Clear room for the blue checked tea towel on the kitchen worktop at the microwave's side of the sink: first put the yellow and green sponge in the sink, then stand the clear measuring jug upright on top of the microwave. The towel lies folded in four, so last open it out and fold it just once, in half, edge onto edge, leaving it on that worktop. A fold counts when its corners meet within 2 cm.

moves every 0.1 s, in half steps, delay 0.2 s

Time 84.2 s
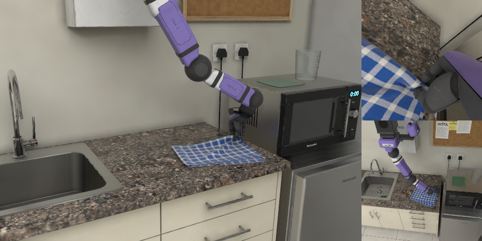C516 R562629633501600497470503595000t517545619i521559622m505557624r488550620l472552606e516544577

hold
hold
R498500499
hold
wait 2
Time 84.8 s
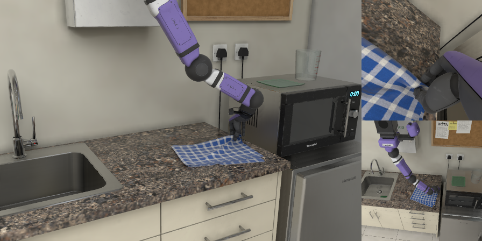C516 R562629632501600497470503595000t517545619i521559622m505557624r488550620l472552606e517544577

hold
Rt502522487i499480493m500491495r499504500l499504501
Rt499501498i500496499m499502498r499511500l499510502
Rt498486503i499507501m499509499r500515500l500516501
Rt497483503i498509501m500509499r501510500
Rt498483503i499510501m500508500r500508500l500508500
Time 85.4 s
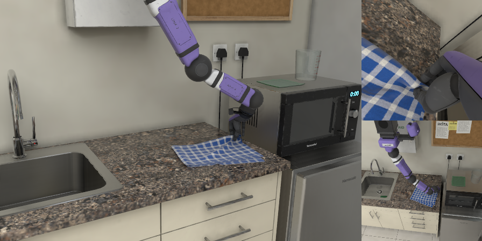C516 R562629632501600497470503595000t518544619i522559622m504558623r487554620l471556607e517544577

Rt499492501i500504500m500503500l500505500
Rt500498500
R498498501t500498500i500502499m500502500r500504500l501503500
R496486505t500494500i500506500m500506500r500507500l501505499
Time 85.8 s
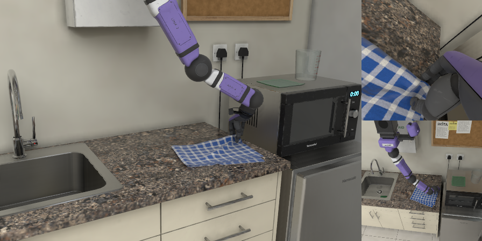C516 R562629632501600497470503595026t515527622i521568623m504568623r487567620l472569608e517544577

R494470507t500496500i500504500m500504500r500504500l501503500
R490452499t500490500i500510500m500510500r500510500l500509499
R484446491l500508499
R486464490
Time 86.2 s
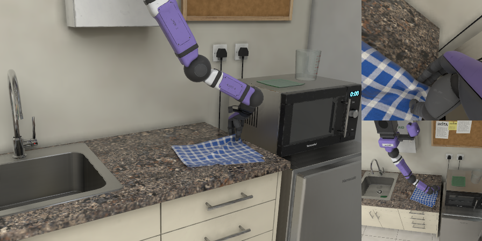C516 R561626633501600497470503595034t515523622i521572623m504572623r487573620l473574608e515545577

hold
R498498499
hold
hold
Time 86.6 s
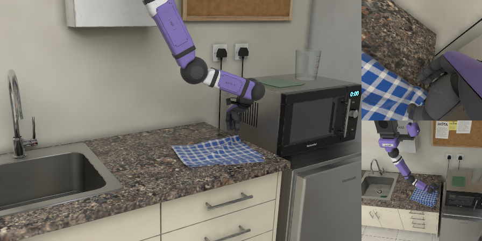C516 R559619632501600497471503596049t515516622i521580623m504580623r487580620l473582606e513546576

R491504483500514500500t500496500i500504500m500504500r500504500l500503499
R481506467500528500500
R468510455500536500500t500493500i500507500m500507500r500507500l500506498
R473506458501538498500t500496500i500504500m500504500r500504500l500503499
R473506456502538501500t500493500i500507499m500507500r500507500l500506498
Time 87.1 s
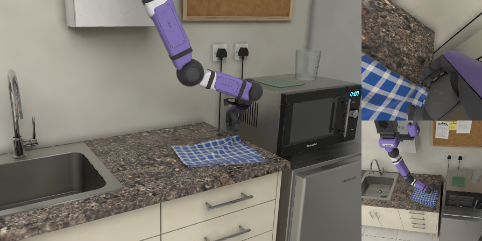C516 R557619628500600497480503598054t515513622i521582623m504582623r487583620l473584606e507549573

R473506456502538501500t500496500i500503500m500504500r500504500l500503499
R475506457501538498500t500492500i500507499m500507500r500507500l499506498
R471508458501538498500t500497500i500502500m500503500r500503500l500502499
R473506458500536500500t500492500i500507498m500508500r500508500l500506497
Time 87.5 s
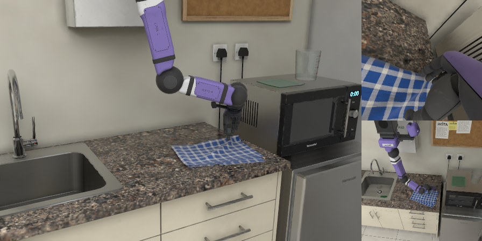C516 R551620620500600498506502600068t515506622i521589622m504589623r487590620l473590604e489554569

R473506458500536500500t500496500i500504499m500504500r500504499l500504498
R473506458501538498500t500492500i500508498m500508500r500508499l500506497
R471508458502538499500t500496500i500503499m500503500r500503500l500503499
R475510459500536500500t500492500i500506498m500508500r501505501l500505497
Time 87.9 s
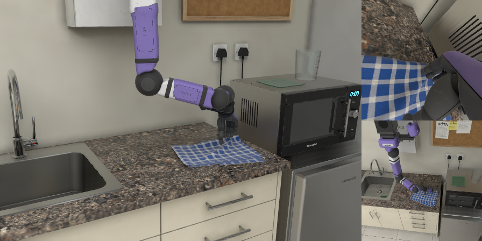C516 R546621611500600499532501595082t515499622i521596621m504596623r487597620l472595601e471555568

R478514462500532500500
R478526468500520500500
R484536476r500503499
R492538485i500501500
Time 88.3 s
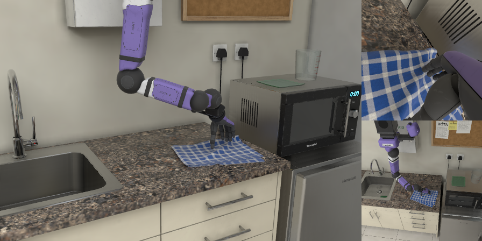C516 R540623603499600500555500583093t515491622i521602619m504604623r488603620l472601599e455554570

R498534493
R511520497500492500500
R526508497500482500500
R533504493500476500500
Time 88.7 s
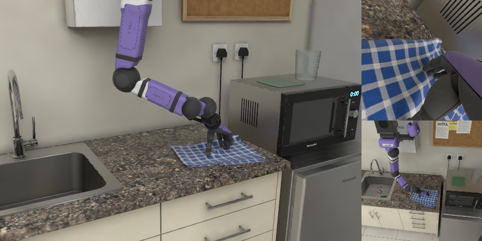C516 R538631599500600500558500581093t515490622i521604619m504605623r488605619l472602598e453553571

R535504494500476500500t499502500
R535504494500476500500t498503500
R535502494500476500500
R535502494500476500500t497503501
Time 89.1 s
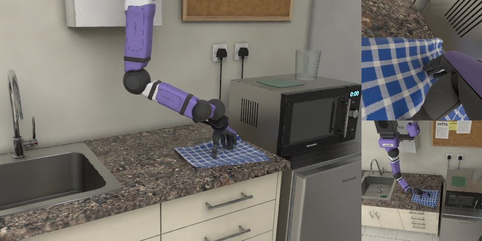C516 R544631598500600500546500589093t516488622i521604619m504605623r488606619l472602598e464555570

R531502495500478500500
R520502498500484500500t497502501
R509504498m500499501
hold
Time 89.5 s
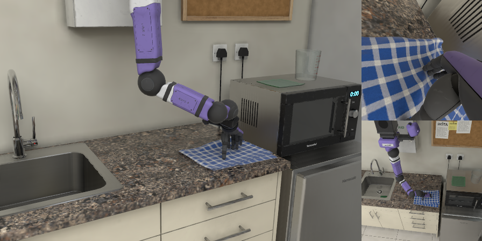C516 R550631597500600500532500595093t516490622i521604619m504606623r488606619l472602598e477555567

Rt497502500
hold
R498500501500502500500t498503500r500497500l500498501
R498486506495510490500t500514502i500493502m500496500r500494500l500496502
R497470511489520480500t501528503i500486504m500491501r500494500
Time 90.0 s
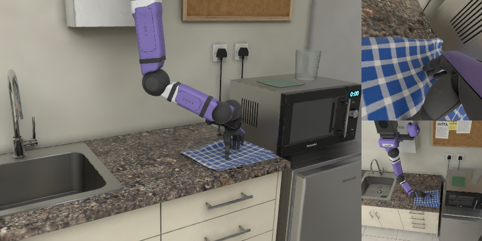C516 R552631597500600500529500596093t515490622i521604619m504605623r488606619l472602598e479555566

R492454520486524477500t503543498i500479504m500487501l500497502
R494450525488524478500t502538494i500480502m500487500r500496500l500497502
R497458539491520481500t500487498i500496501m500503499r500498500l500499500
R494474548494514486500t499469500i500512498m500504499r500498500l500499501
